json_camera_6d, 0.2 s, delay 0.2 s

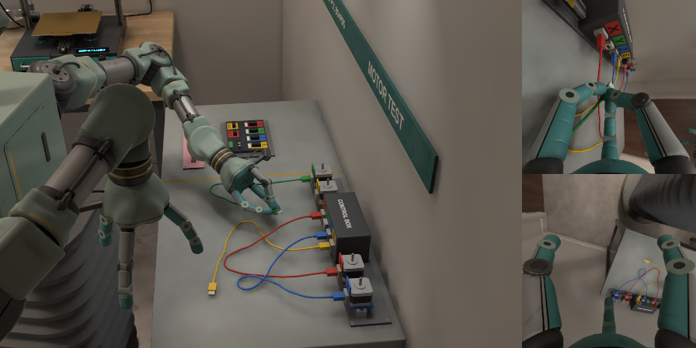R -172 126 939, 1 84 55, 13 -54 83, 142, tips 0 -82 147, 71 41 147, -71 41 147. L 24 73 1444, 67 62 -40, 39 -76 -52, 4, tips 0 1 144, 13 -5 146, -13 -5 146. Base. Camera 914, -1 -84 -55
{"right": {"position": [-0.172, 0.126, 0.939], "rotation": [-0.992, -0.064, 0.112, 0.129, -0.544, 0.829], "gripper": 0.142, "thumb": [0.000, -0.082, 0.147], "index": [0.071, 0.041, 0.147], "middle": [-0.071, 0.041, 0.147]}, "left": {"position": [0.024, 0.073, 1.444], "rotation": [0.628, -0.191, 0.755, 0.388, -0.763, -0.517], "gripper": 0.004, "thumb": [0.000, 0.001, 0.144], "index": [0.013, -0.005, 0.146], "middle": [-0.013, -0.005, 0.146]}, "base": [0.000, 0.000, 0.000]}

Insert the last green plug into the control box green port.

{"right": {"position": [-0.172, 0.126, 0.938], "rotation": [-0.992, -0.065, 0.111, 0.128, -0.545, 0.828], "gripper": 0.142, "thumb": [0.000, -0.082, 0.147], "index": [0.071, 0.041, 0.147], "middle": [-0.071, 0.041, 0.147]}, "left": {"position": [0.043, 0.082, 1.426], "rotation": [0.321, -0.215, 0.923, 0.456, -0.819, -0.349], "gripper": 0.000, "thumb": [0.000, -0.008, 0.139], "index": [-0.004, 0.002, 0.136], "middle": [0.005, 0.003, 0.136]}, "base": [0.000, 0.000, 0.000]}
